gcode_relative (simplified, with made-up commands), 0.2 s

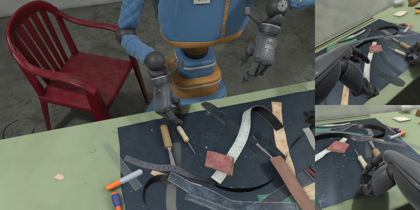R 476 -227 25, 27 52 -81, 82 -56 -9, 17, tips 17 22 124, 25 65 125, 6 45 64, -14 43 57. L 460 2 182, -12 -32 -94, -97 22 4, 45, tips 17 -5 124, 27 -88 125, 6 -44 75, -13 -40 67. Camera 1084 -437 813, -65 14 -75, 23 97 -2

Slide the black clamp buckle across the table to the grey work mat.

T1 G91 G1 X17.3 Y30.4 Z-1.4 A-0.1 B0.1 C2.0 S1.9
T1 M100 (index) 0.1 -1.1 -0.7
T2 G91 G1 X0.0 Y0.0 Z0.0 A0.0 B0.0 C0.0 S44.8
